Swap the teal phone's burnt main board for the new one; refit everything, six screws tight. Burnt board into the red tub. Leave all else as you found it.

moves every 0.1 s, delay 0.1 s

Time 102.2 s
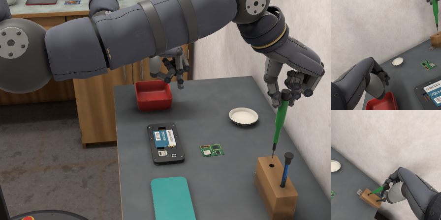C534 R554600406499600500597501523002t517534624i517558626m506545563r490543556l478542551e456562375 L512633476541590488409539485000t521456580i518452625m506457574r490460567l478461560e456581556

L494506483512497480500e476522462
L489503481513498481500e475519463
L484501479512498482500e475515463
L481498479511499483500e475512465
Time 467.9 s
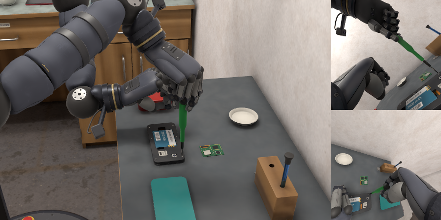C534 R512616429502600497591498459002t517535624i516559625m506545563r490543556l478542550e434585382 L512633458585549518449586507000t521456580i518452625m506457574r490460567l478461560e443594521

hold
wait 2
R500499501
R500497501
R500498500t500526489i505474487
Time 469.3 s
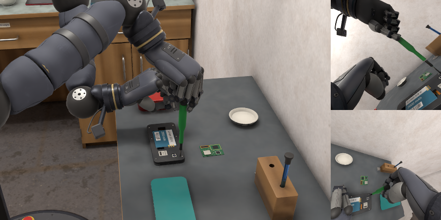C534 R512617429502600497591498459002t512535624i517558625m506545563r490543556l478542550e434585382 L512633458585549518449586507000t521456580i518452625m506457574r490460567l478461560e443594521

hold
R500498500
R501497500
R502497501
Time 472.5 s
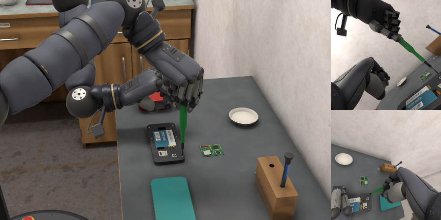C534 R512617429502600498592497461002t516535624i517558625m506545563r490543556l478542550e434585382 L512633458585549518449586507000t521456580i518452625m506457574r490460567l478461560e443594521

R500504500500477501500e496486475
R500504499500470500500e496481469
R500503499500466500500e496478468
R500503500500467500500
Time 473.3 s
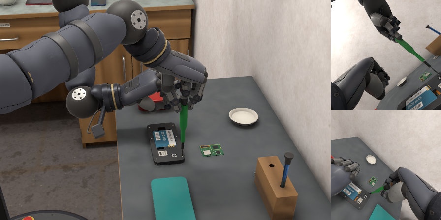C534 R512617429503600499595497531002t517534624i517558625m506545563r490543556l478542550e432572363 L512633458585549518449586507000t521456580i518452625m506457574r490460567l478461560e443594521

R499503500500499500500
hold
R500503500500499500500
R499504499500493500500
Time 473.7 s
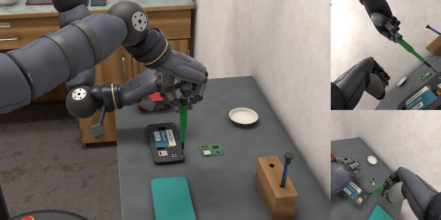C534 R512617429504600499594497533002t517534624i517558625m506545563r490543556l478542550e432571363 L512633458585549518449586507000t521456580i518452625m506457574r490460567l478461560e443594521

R499504498500486501500
R499504499500477501500
R499504500500469501500i504475488
R501504499500466500500
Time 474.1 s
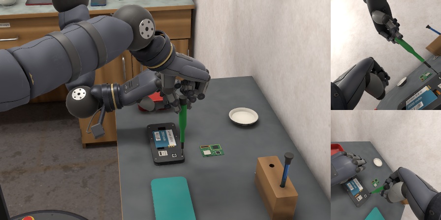C534 R512617429503600500583497555002t518534624i516558625m506545563r490543556l478542550e433567359 L512633458585549518449586507000t521456580i518452625m506457574r490460567l478461560e443594521

R501503499500467500500
R501503500500473500500
R500503500500480500500
R499503500501489501500
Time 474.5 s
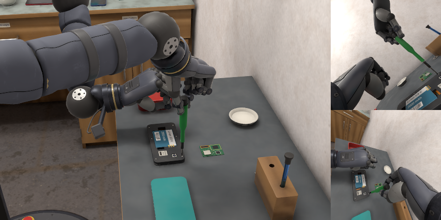C534 R513617429504600501550497586002t518534624i517558625m506545563r490543556l478542550e440560357 L512633458585549518449586507000t521456580i518452625m506457574r490460567l478461560e443594521

hold
R500503500500499500500
hold
hold
R499502500
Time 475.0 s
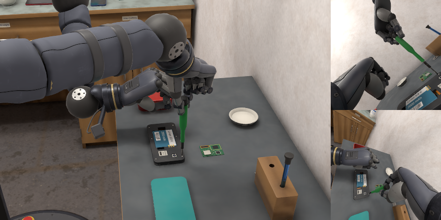C534 R513617429503600502547497588002t518534624i517558625m506545563r490543556l478542550e440559357 L512633458585549518449586507000t521456580i518452625m506457574r490460567l478461560e443594521

R499500500
R499499500
R499497501500502500500
R499496501500511500500
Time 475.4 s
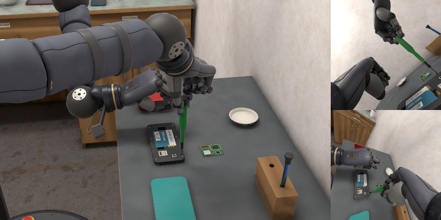C534 R512617429503600502547497588002t518534624i517558625m506545563r490543556l478542550e440559357 L512633458585549518449586507000t521456580i518452625m506457574r490460567l478461560e443594521

R499498501500521500500
R498499502500532500500e481522506
R499499501500541500500e476538517
R499500500500547500500
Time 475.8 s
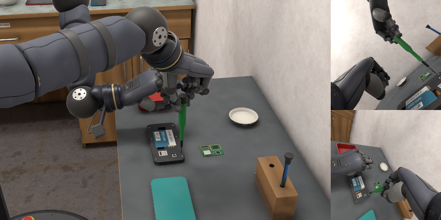C534 R512616429503600501575497566002t518534624i517558625m506545563r490543556l478542550e436563357 L512633458585549518449586507000t521456580i518452625m506457574r490460567l478461560e443594522

R500500500499550500500
R500500501499551500500
R500500501499551499500t501527488
R500499500499543499500
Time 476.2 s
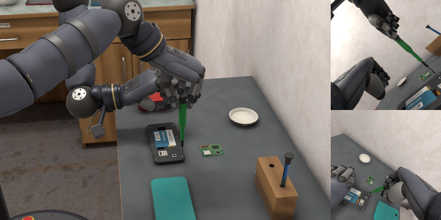C534 R512616429502600499600498499002t518534624i517558625m506545563r490543556l478542550e430579370 L512633458585549518449586507000t521456580i518452625m506457574r490460567l478461560e443594522

R499499501499532500500
R499501500499519501500
hold
R500501500
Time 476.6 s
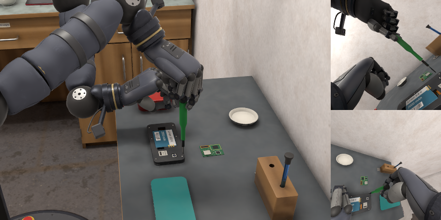C534 R511616429502600497591497459002t517534624i517558625m506545563r490543556l478542550e432587384 L512633458585549518449586507000t521456580i518452625m506457574r490460567l478461560e443594522

R500501500500500500500
hold
hold
R499500500
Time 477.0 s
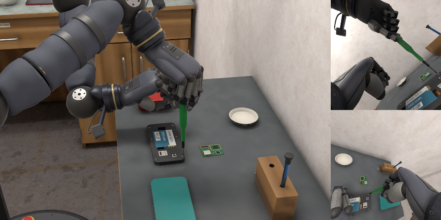C534 R511616429502600497591497459002t517534624i517558625m506545563r490543556l478542550e432588385 L512633458585549518449586507000t521456580i518452625m506457574r490460567l478461560e443594522

R498501500
R498502500
R499502500
hold
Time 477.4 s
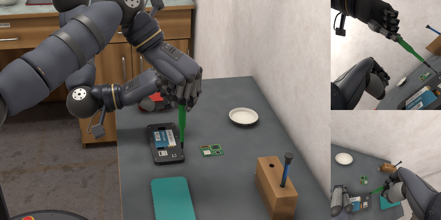C534 R511617429502600497591497459002t517535624i517558625m506545563r490543556l478542550e431588385 L512633458585549518449586507000t521456580i518452625m506457574r490460567l478461560e443594522

R500501500
hold
hold
R500499500
R500497500
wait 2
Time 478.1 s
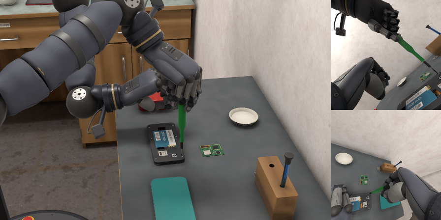C534 R511616429502600497591497459002t517535624i517558625m506545563r490543556l478542550e432588385 L512633458585549518449586507000t521456580i518452625m506457574r490460567l478461560e443594522

hold
R500500500
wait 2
R500501500
hold
R500501500
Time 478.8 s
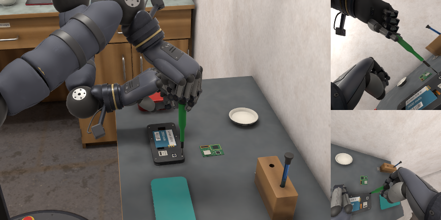C534 R511617429502600497591497459002t517535624i517558625m506545563r490543556l478542550e431588385 L512633458585549518449586507000t521456580i518452625m506457574r490460567l478461560e443594522

R500502500
hold
Rt501526489
hold
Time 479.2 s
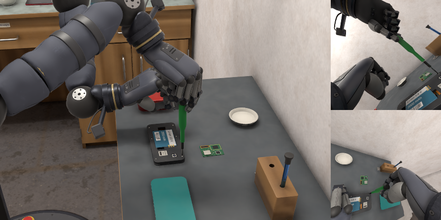C534 R511617429502600497591497459002t517535624i517558625m506545563r490543556l478542550e431588385 L512633458585549518449586507000t521456580i518452625m506457574r490460567l478461560e443594522

hold
R500499500
R500498500
hold
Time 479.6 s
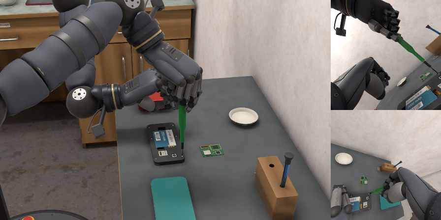C534 R511617429502600497591497459002t517535624i517558625m506545563r490543556l478542550e431588385 L512633458585549518449586507000t521456580i518452625m506457574r490460567l478461560e443594522

hold
R500501500
R500502500
hold
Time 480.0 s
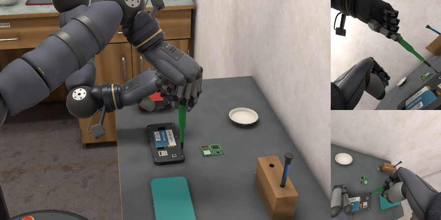C534 R511617429502600497591497459002t516535624i517558625m506545563r490543556l478542550e431588385 L512633458585549518449586507000t521456580i518452625m506457574r490460567l478461560e443594522

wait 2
R500499500
R500498500
hold
R501500501
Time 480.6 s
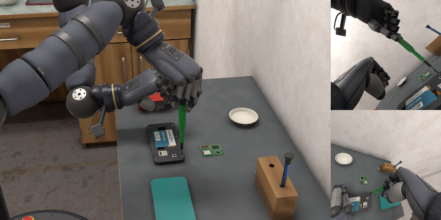C534 R511617429502600497591497459002t516535624i517558625m506545563r490543556l478542550e431588385 L512633458585549518449586507000t521456580i518452625m506457574r490460567l478461560e443594522

R501501501
R500502500
hold
hold
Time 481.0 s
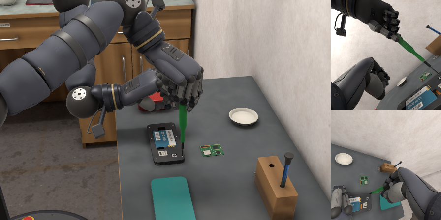C534 R511617429502600497591497459002t516535624i517558625m506545563r490543556l478542550e432588385 L512633458585549518449586507000t521456580i518452625m506457574r490460567l478461560e443594522

hold
hold
R500499501
R500498500
R500498500
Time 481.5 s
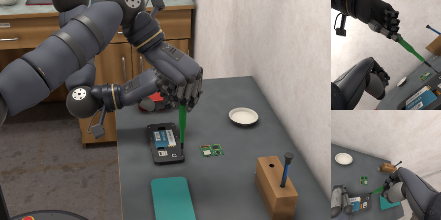C534 R511617429502600497591497459002t516535624i517558625m506545563r490543556l478542550e432588385 L512633458585549518449586507000t521456580i518452625m506457574r490460567l478461560e443594522

R500500500
R500501500
R500502500
hold
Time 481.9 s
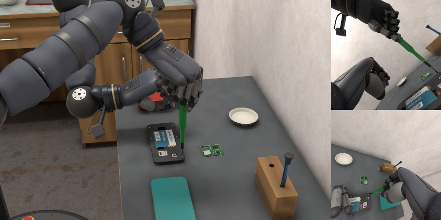C534 R511617429502600497591497459002t516535624i517558625m506545563r490543556l478542550e431588385 L512633458585549518449586507000t521456580i518452625m506457574r490460567l478461560e443594522

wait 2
R499499500
R500498500
hold
R501500501
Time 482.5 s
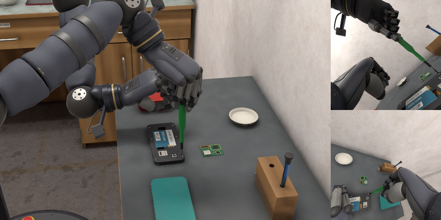C534 R511617429502600497591497459002t516535624i517558625m506545563r490543556l478542550e431588385 L512633458585549518449586507000t521456580i518452625m506457574r490460567l478461560e443594522

R500501501
R500502500
hold
hold
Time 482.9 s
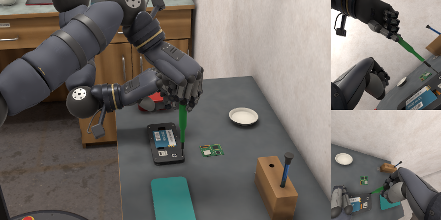C534 R512617429502600497591497459002t516535624i517558625m506545563r490543556l478542550e431588385 L512633458585549518449586507000t521456580i518452625m506457574r490460567l478461560e443594522

hold
R500502500
R499503500
hold
R499504500500499500500
R500504499500493500500
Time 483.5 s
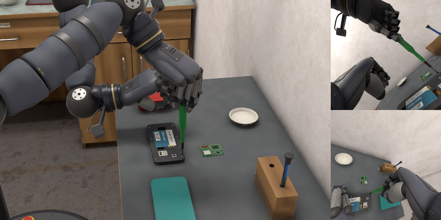C534 R511617429502600497591497459002t516535624i517558625m506545563r490543556l478542550e431588385 L512633458585549518449586507000t521456580i518452625m506457574r490460567l478461560e443594522

R500503499500485501500t503527488
R500504499500477501500e497486473
R501504499500470500500
R501504499500466500500
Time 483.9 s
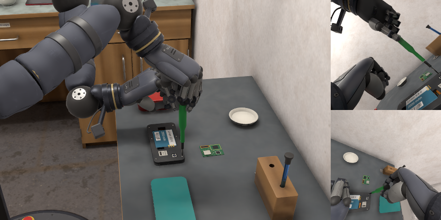C534 R511617429503600498599497484002t516535624i517559625m506545563r490543556l478542550e430583375 L512633458585549518449586507000t521456580i518452625m506457574r490460567l478461560e443594522

R500503499500467501500
R500503499500473501500
R501503499501480500500
R501503500501489500500
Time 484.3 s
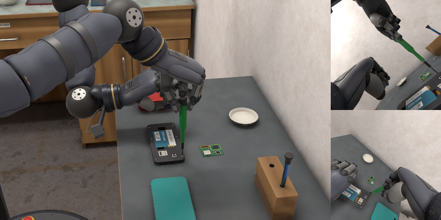C534 R512617429503600499596497526002t516535624i517559625m506545563r490543556l478542550e430575365 L512633458585549518449586507000t521456580i518452625m506457574r490460567l478461560e443594522

hold
hold
hold
R500504499500493500500
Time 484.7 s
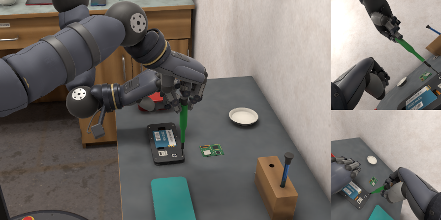C534 R512617429504600500595497532002t516535624i517559625m506545563r490543556l478542550e430574364 L512633458585549518449586507000t521456580i518452625m506457574r490460567l478461560e443594522

R500504499500485500500
R500504499499476501500
R500504500499469501500
R501504499500467500500
